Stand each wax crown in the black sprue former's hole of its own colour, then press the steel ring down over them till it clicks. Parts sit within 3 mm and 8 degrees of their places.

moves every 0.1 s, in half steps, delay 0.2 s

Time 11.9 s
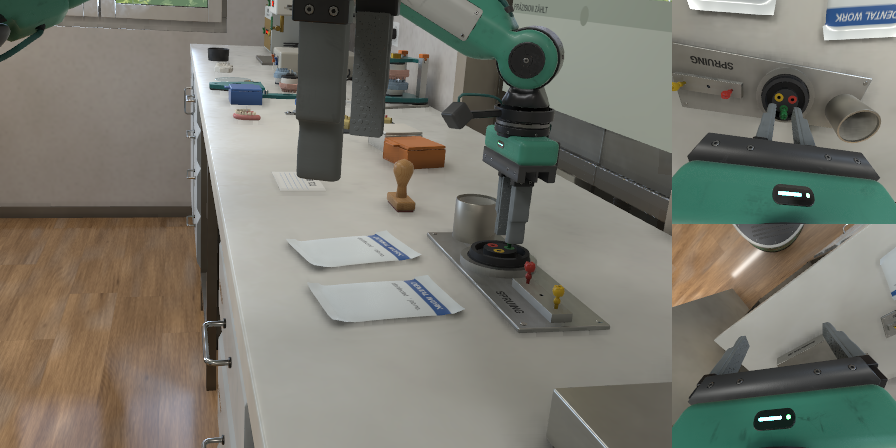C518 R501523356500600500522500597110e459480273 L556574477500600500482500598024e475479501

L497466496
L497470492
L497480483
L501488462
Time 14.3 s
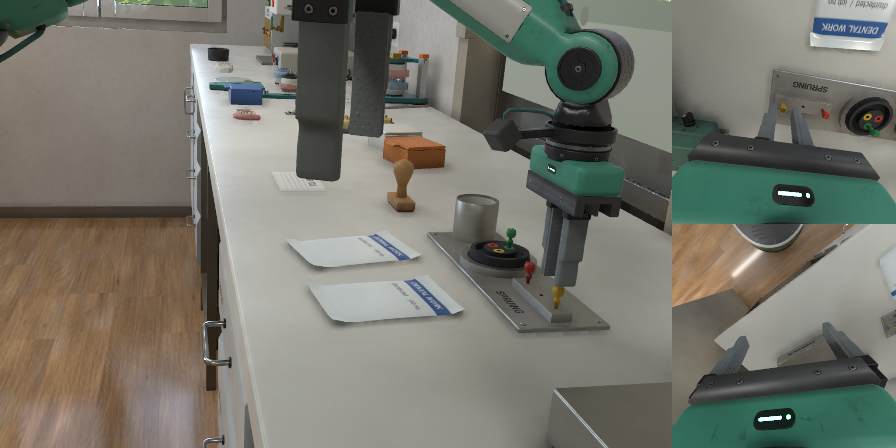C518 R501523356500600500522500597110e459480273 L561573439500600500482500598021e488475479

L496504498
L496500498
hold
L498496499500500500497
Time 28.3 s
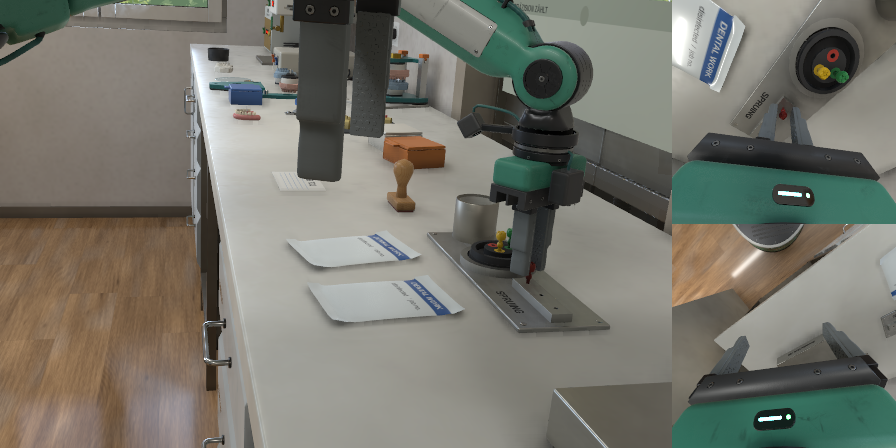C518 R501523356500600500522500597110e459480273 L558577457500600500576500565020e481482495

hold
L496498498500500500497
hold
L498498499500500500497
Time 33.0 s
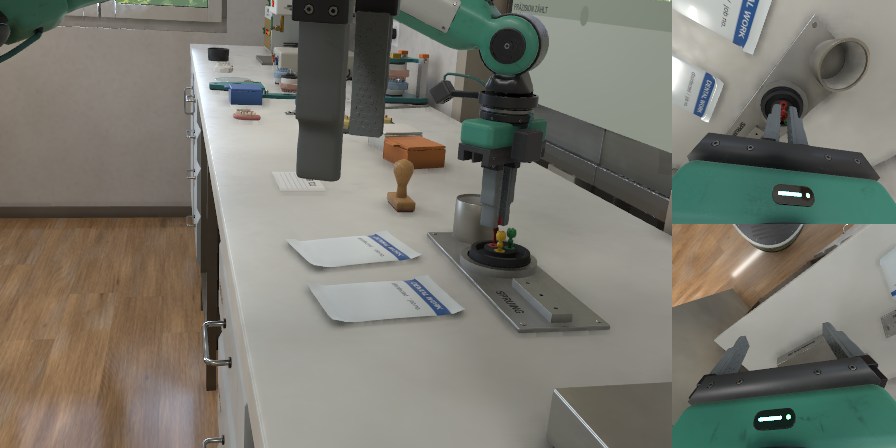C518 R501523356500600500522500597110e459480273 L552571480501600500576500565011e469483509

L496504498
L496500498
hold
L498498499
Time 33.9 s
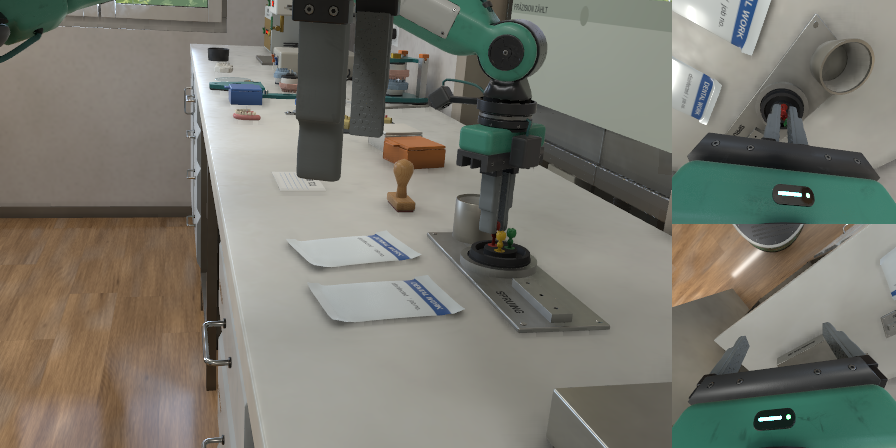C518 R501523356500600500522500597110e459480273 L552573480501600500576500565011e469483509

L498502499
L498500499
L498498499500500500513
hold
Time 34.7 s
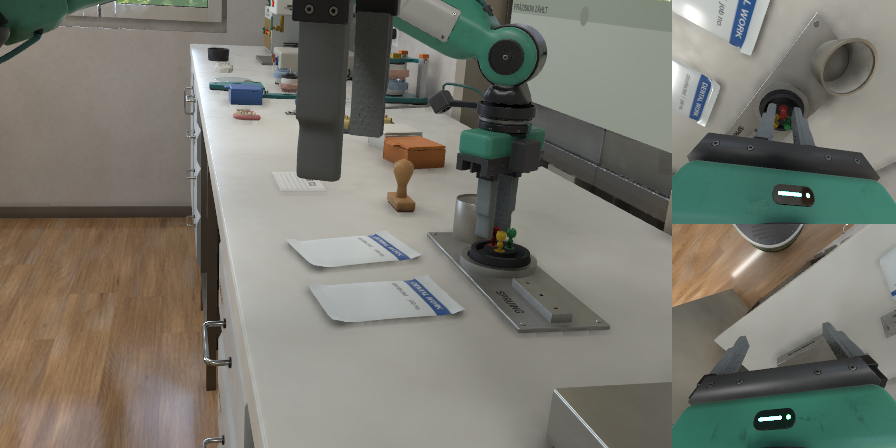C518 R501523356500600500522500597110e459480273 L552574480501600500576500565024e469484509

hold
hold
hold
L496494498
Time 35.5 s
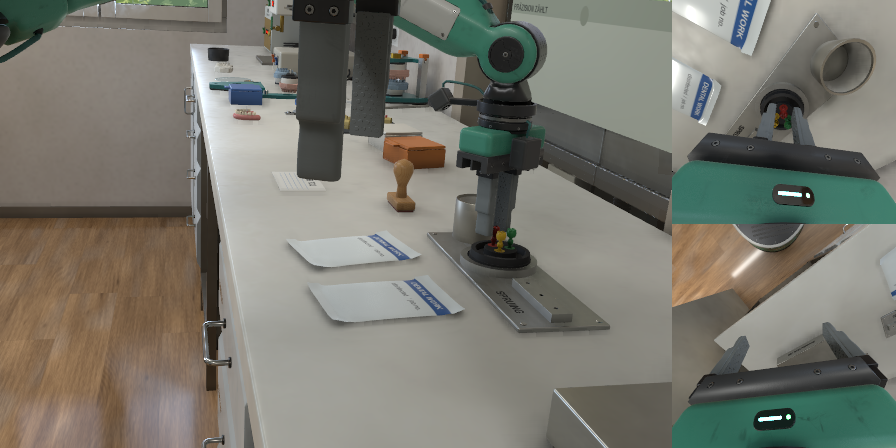C518 R501523356500600500522500597110e459480273 L552573480501600500576500565024e469483509

L495468513500500500540
L498478530500500500528
L498490548
L496496565
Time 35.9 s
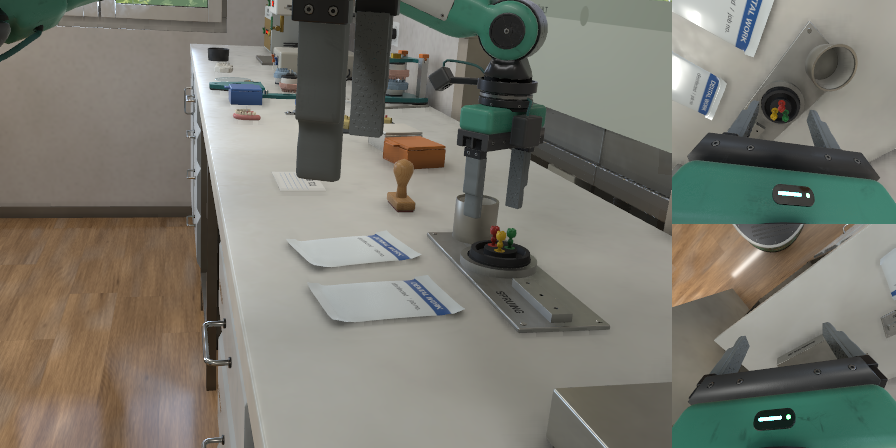C518 R501523356500600500522500597110e459480273 L552566482501600500576500565081e467482510

L494498573502500501500
L493496566
L496496552
L497496532
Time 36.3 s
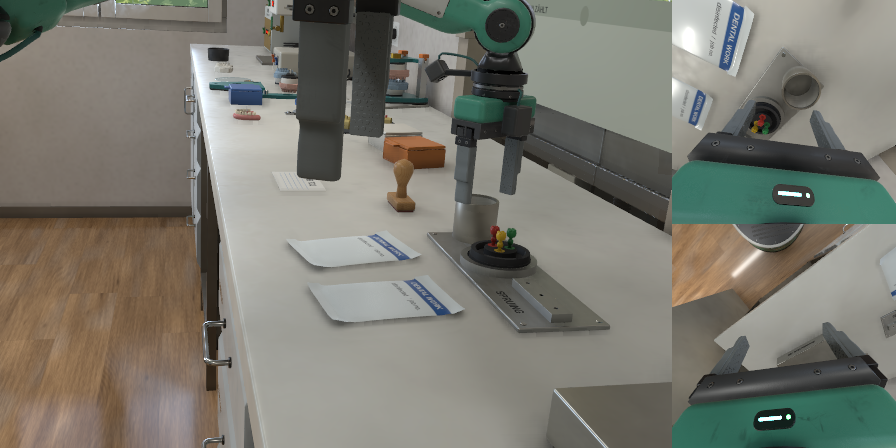C518 R501523356500600500522500597110e459480273 L551566496500600500576500565082e464484514

L496498516
hold
L498496499
hold
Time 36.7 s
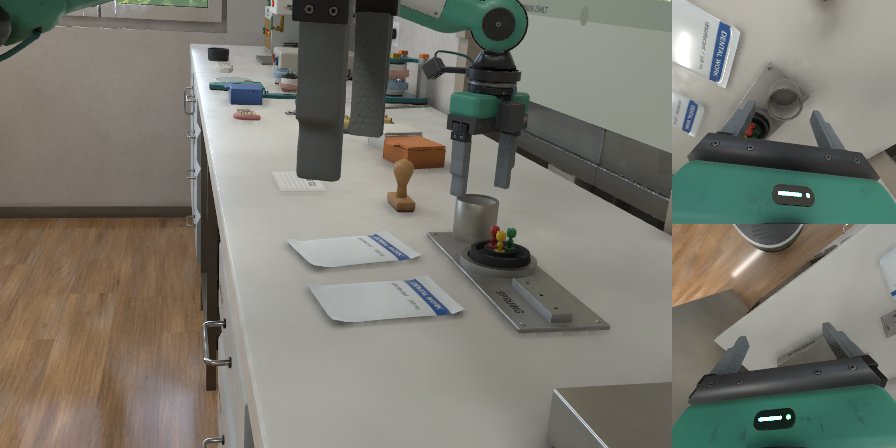C518 R501523356500600500522500597110e459480273 L551566502500600500576500565082e462485516

hold
L496500500
L495506502
L495520502
L496532500500500500490
L496538498
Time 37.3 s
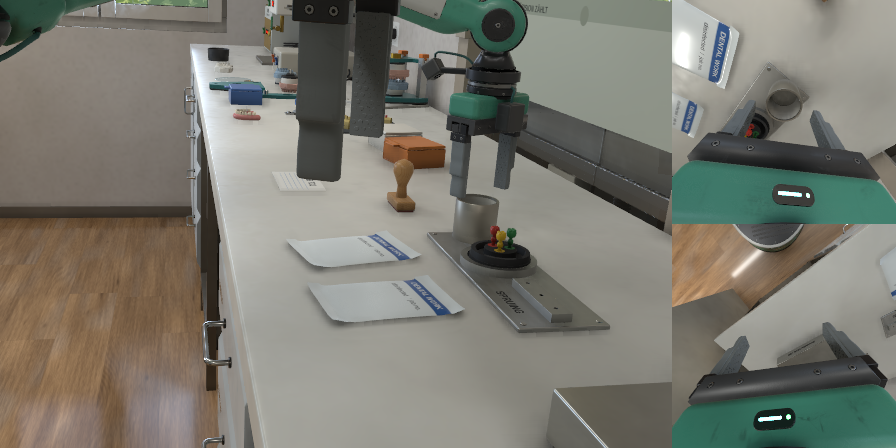C518 R501523356500600500522500597110e459480273 L551567502500600500576500565082e462485516

L498536499
L498524499
L496512498e512498490
L496502498e510492489
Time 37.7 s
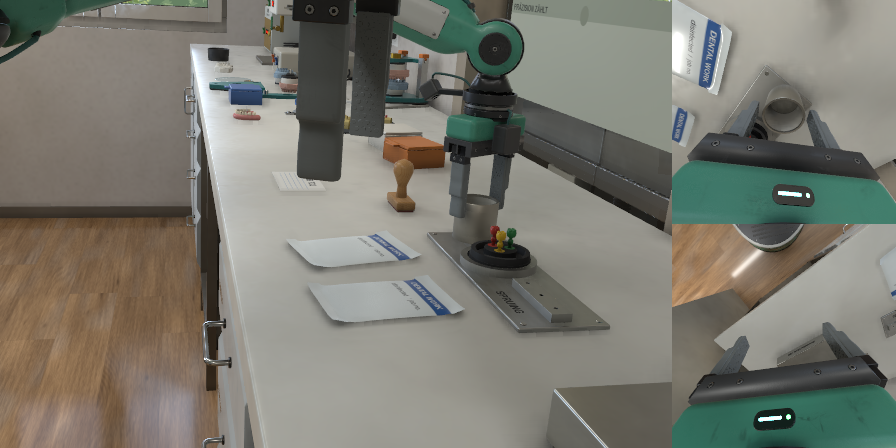C518 R501523356500600500522500597110e459480273 L551574502500600500576500565072e463488515

hold
hold
L496496498500500500460
L496498498500500500460
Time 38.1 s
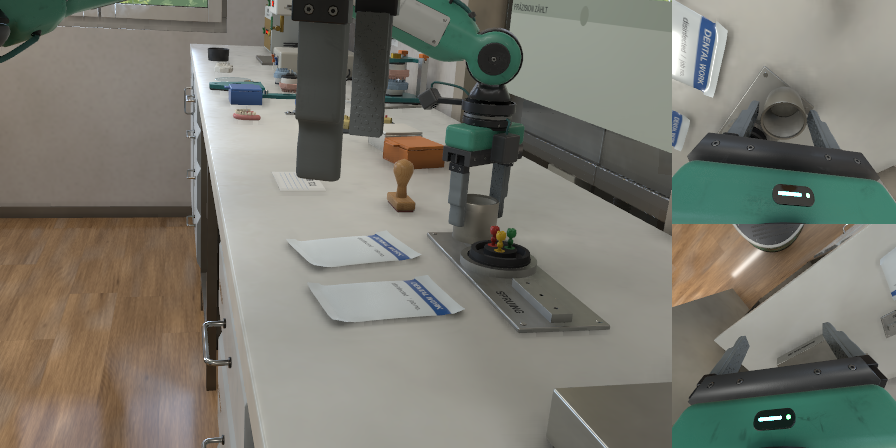C518 R501523356500600500522500597110e459480273 L551576502500600500576500565072e464487514

L496498498500500500460
L498498499500500500490
L498496499500500500490
L498498499500500500490
hold
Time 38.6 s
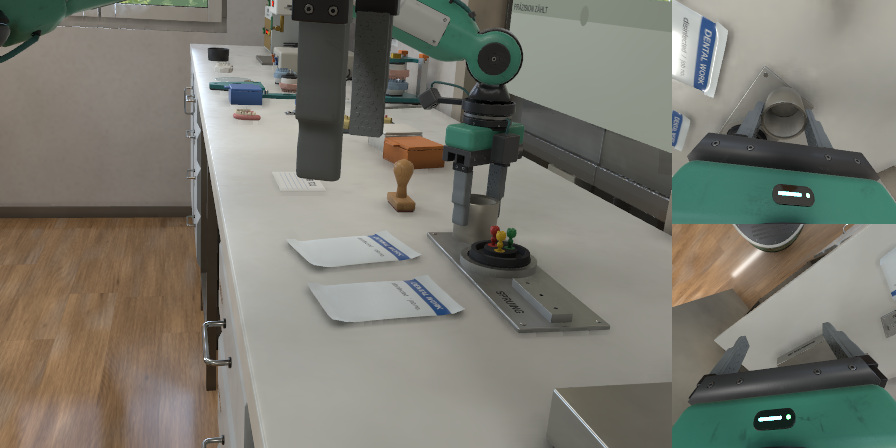C518 R501523356500600500522500597110e459480273 L551576502500600500576500565057e464487514

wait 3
L496492498
L496482498
L496462498
L496444498
L497436492
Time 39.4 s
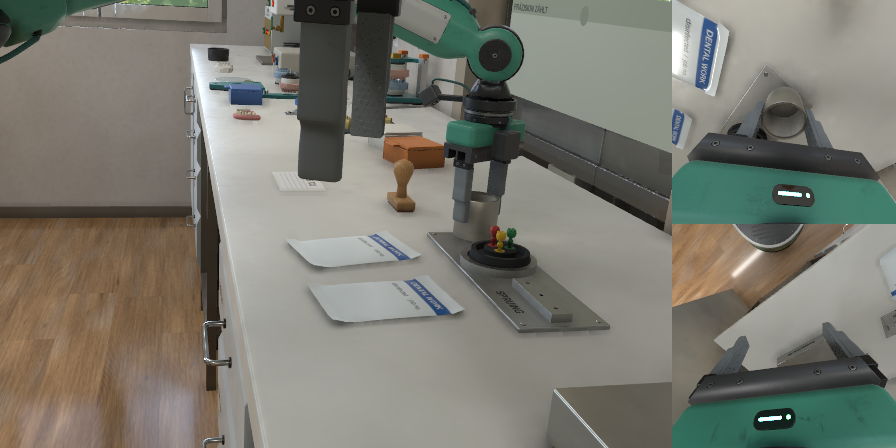C518 R501523356500600500522500597110e459480273 L551575502499600500576500565057e464487515

L498442481
L501460462
L505478446
L506490431
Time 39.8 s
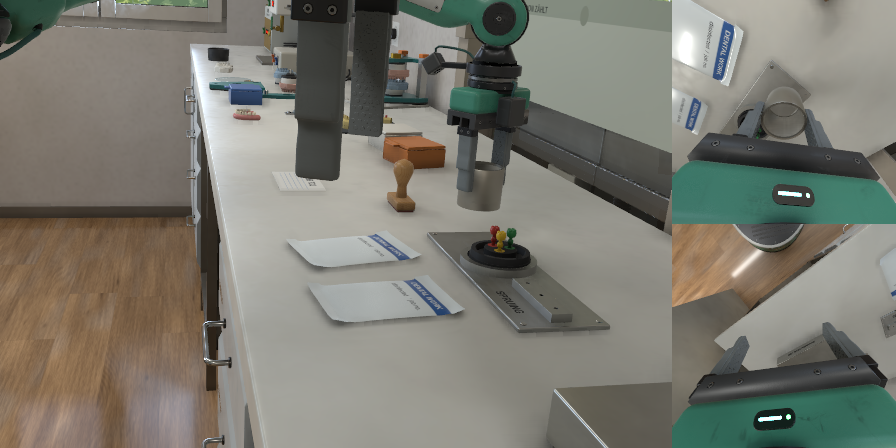C518 R501523356500600500522500597110e459480273 L551563500500600500576500565057e462483515

L508494421
L508496423
L505496433
L502498452
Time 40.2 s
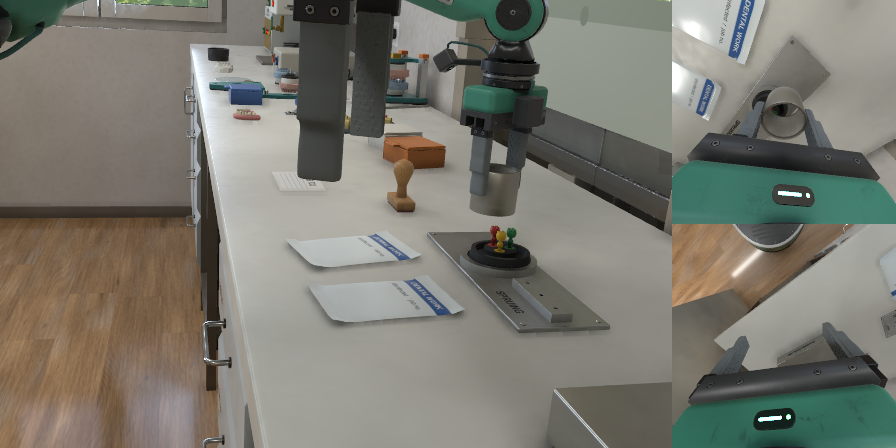C518 R501523356500600500522500597110e459480273 L553562486500600500576500565057e466479510

L502500470
L500502487
L498500495
hold
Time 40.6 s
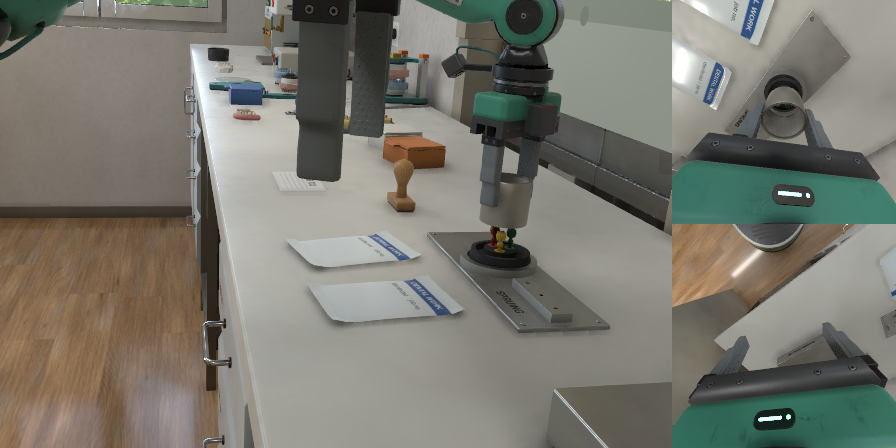C518 R501523356500600500522500597110e459480273 L554563477500600500576500565057e470478506

hold
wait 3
L496500498
L496506498
L496518498
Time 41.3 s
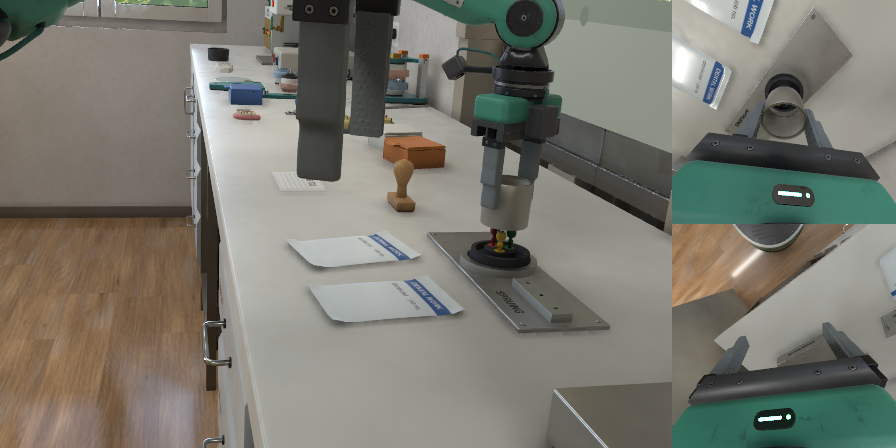C518 R501523356500600500522500597110e459480273 L554563477500600500576500565057e470478505

L498530499
L498536499
L498534499
L496524498
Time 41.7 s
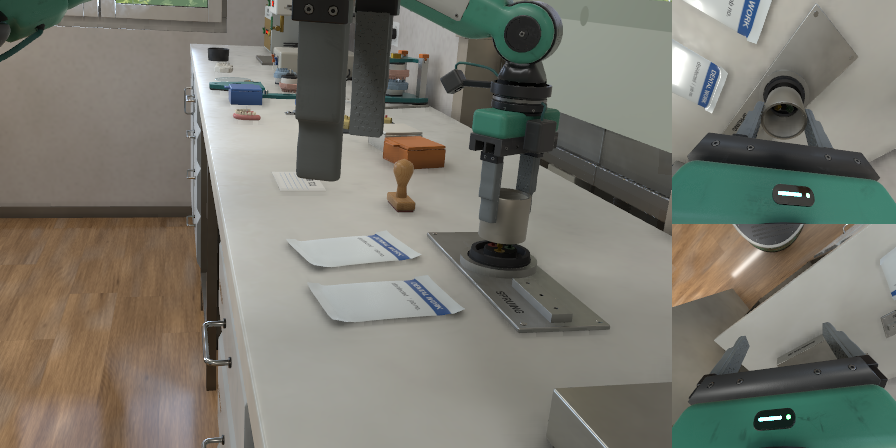C518 R501523356500600500522500597110e459480273 L554568477500600500576500565057e471479505

L496512498
hold
hold
hold
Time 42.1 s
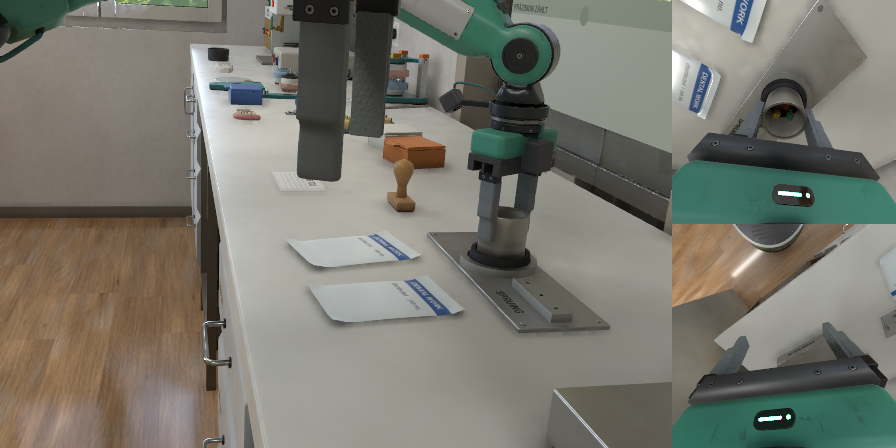C518 R501523356500600500522500597110e459480273 L554573477500600500576500565057e472481505

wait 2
L498500499
L496504498
L496512498
L496518498
L496522498
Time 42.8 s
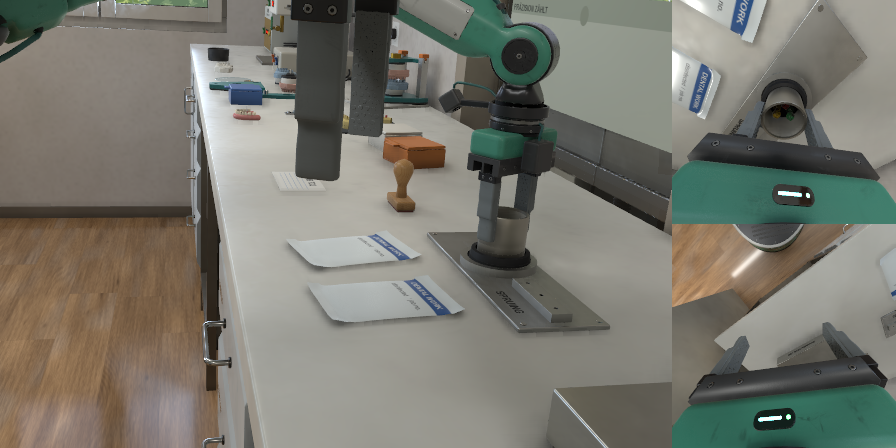C518 R501523356500600500522500597110e459480273 L554573477500600500576500565057e473481505

L496522498
L496524498
hold
hold
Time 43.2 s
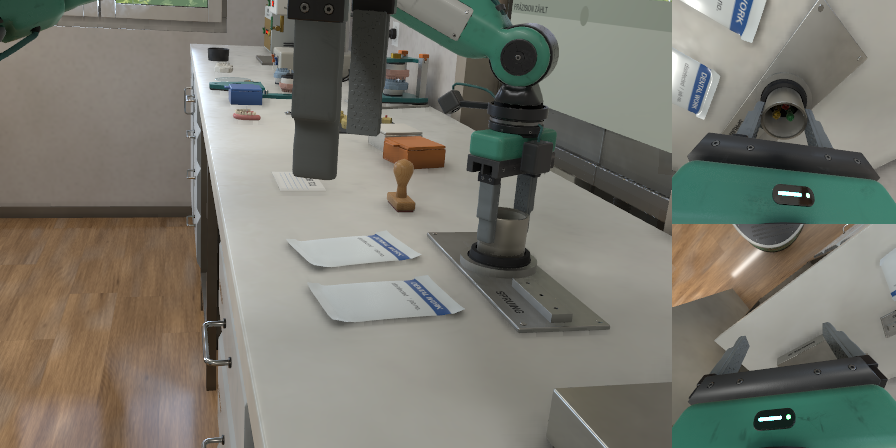C518 R500523356500600500522500597110e459480273 L554573477500600500576499565057e473482504

L496520500
L496514500
L496504500
L496494498
L496488498
L496486498
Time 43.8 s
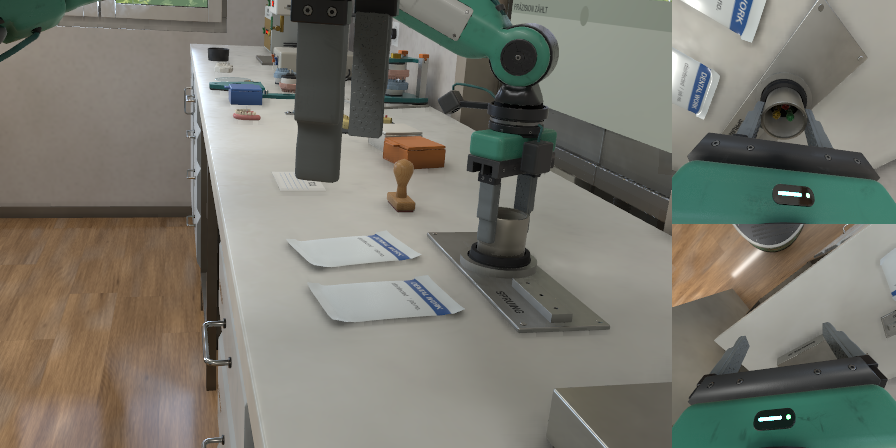C518 R501523356500600500522500597110e459480273 L554573477500600500576500565057e473482504

L496486498
hold
hold
hold
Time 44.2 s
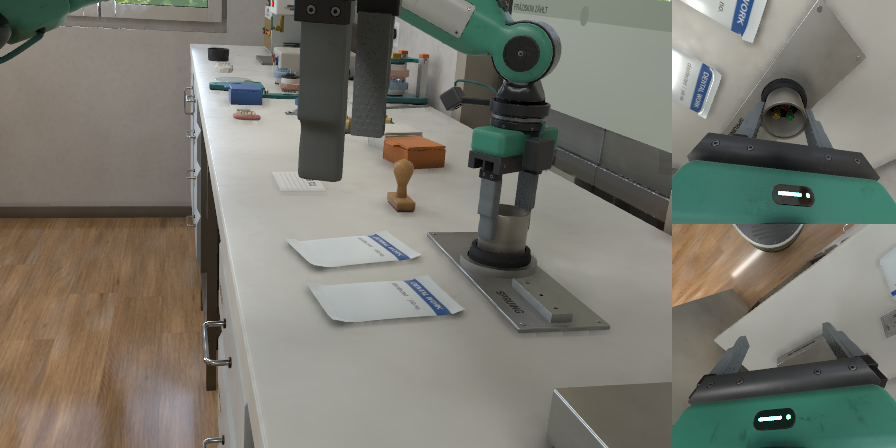C518 R501523356500600500522500597110e459480273 L554572477500600500576500565057e472481505

hold
hold
hold
hold
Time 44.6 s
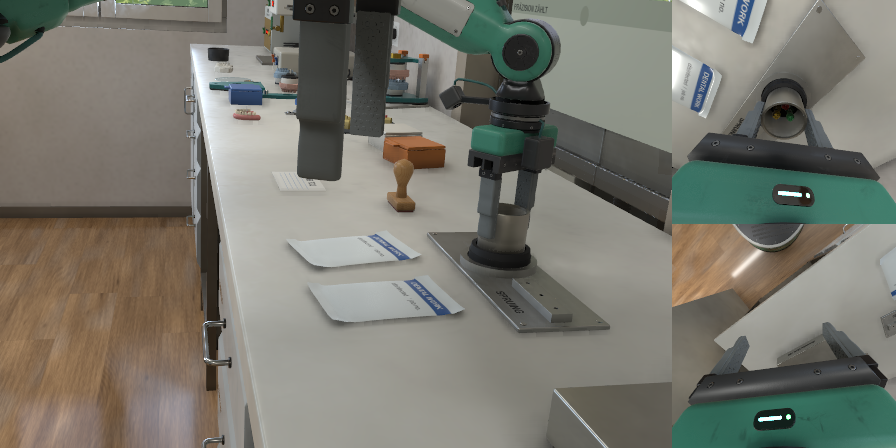C518 R501523356500600500522500597110e459480273 L554572477500600500576500565057e472481505

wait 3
L496498498
L496500498
L496502498
L496504498500500500519
hold
hold
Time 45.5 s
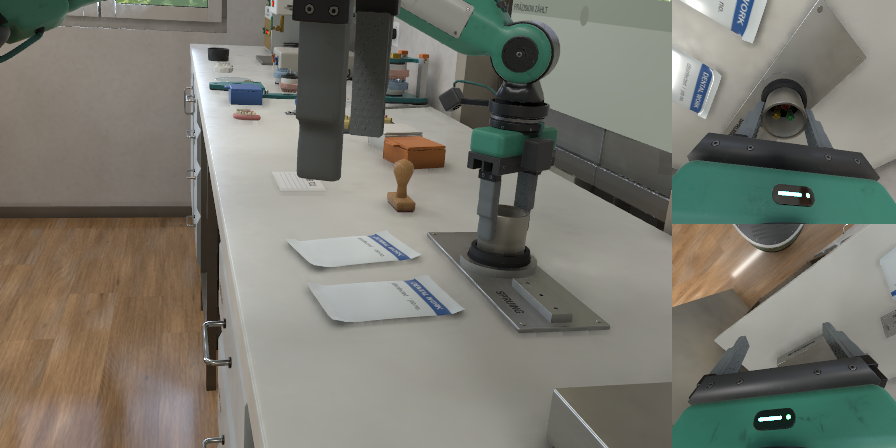C518 R501523356500600500522500597110e459480273 L554573477500600500576500565057e472481505

hold
L498496499500500500506
L498492499
L496484498
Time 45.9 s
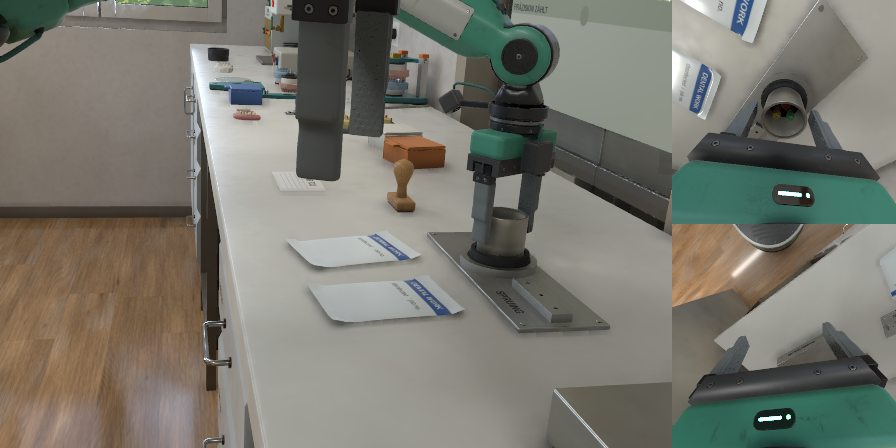C518 R501523356500600500522500597110e459480273 L554573477500600500576500565076e472482505

L496462498
L496440498
L496416498
L496404498
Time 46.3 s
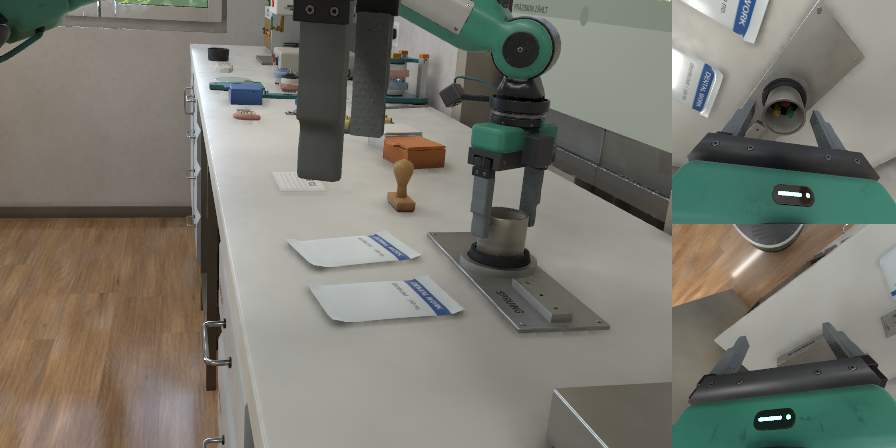C518 R501523356500600500522500597110e459480273 L554570477500600500576500565082e472480505

L496410498
L496426498
L498452499
L498474499
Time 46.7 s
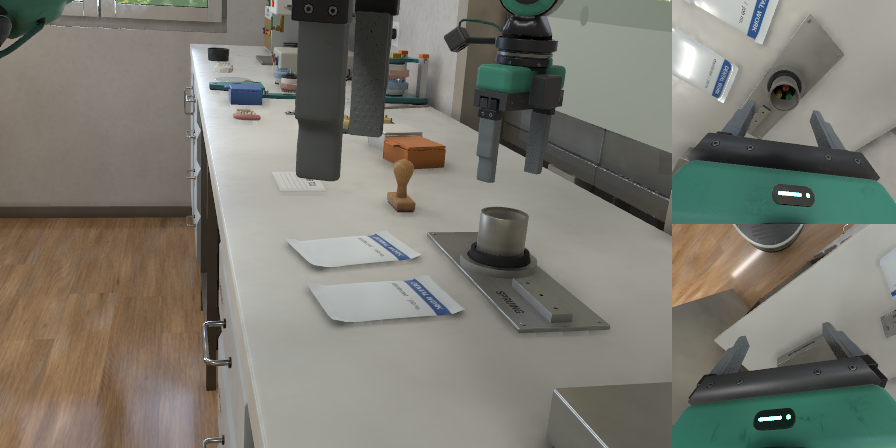C518 R501523356500600500522500597110e459480273 L554552477500600500576500565082e468474506

L496490498
hold
hold
hold
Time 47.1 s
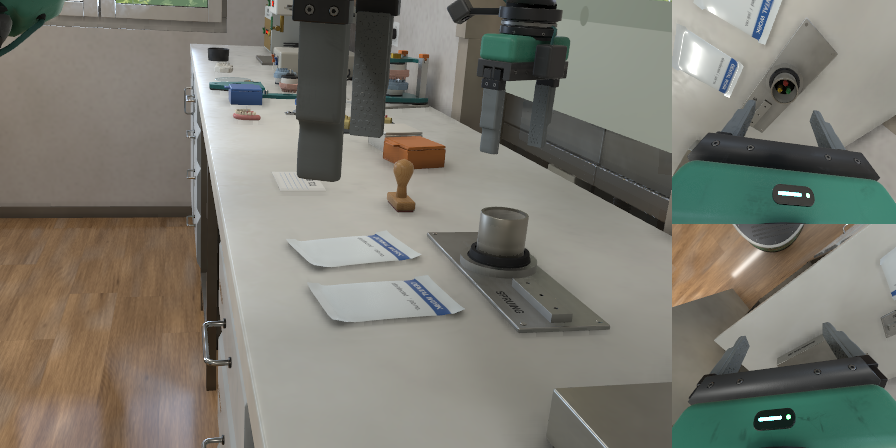C518 R501523356500600500522500597110e459480273 L554546477500600500576501565082e467472506

hold
hold
hold
hold
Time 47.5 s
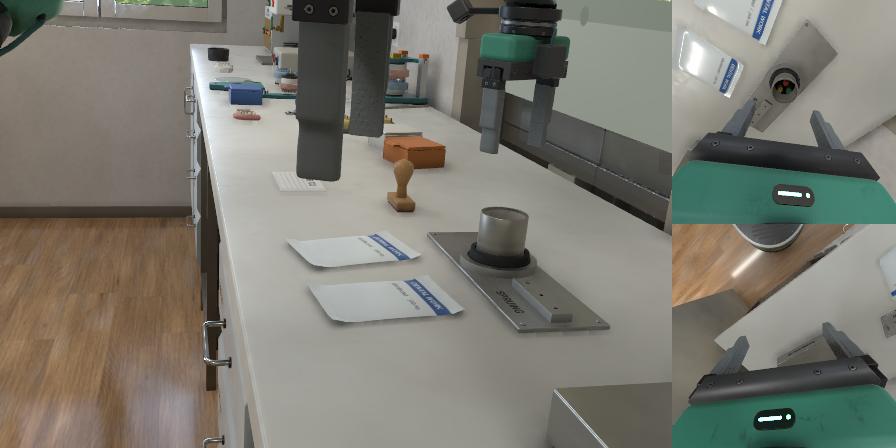C518 R501523356500600500522500597110e459480273 L554546477500600500576500565082e467472506

hold
hold
hold
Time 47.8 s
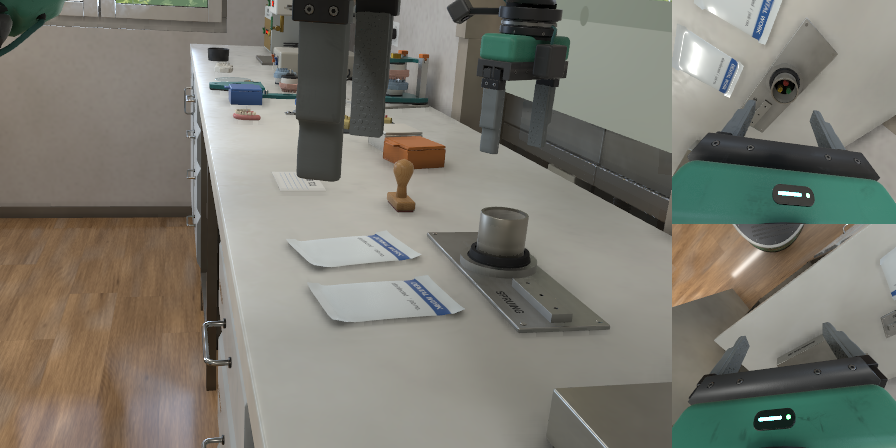C518 R501523356500600500522500597110e459480273 L554546477500600500576500565082e467472506

L498496499
done
